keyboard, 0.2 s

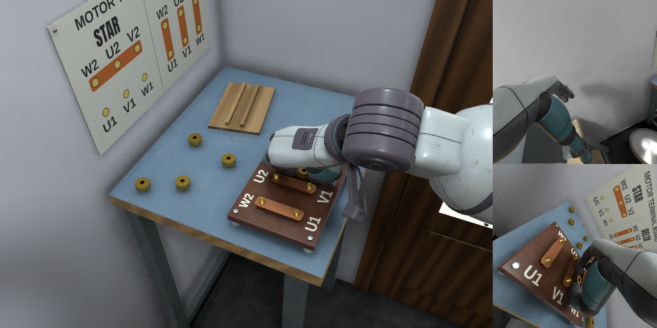R 79 540 501, 19 89 41, -89 -1 45, 9, tips 24 36 133, 27 77 135, 9 54 81. L -297 241 91, 0 100 0, 90 0 -43, 119, tips 21 13 152, 30 -130 154, 6 -130 154. Base. Camera 570, -3 71 70, 100 4 0

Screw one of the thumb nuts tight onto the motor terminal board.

R> r4 x9
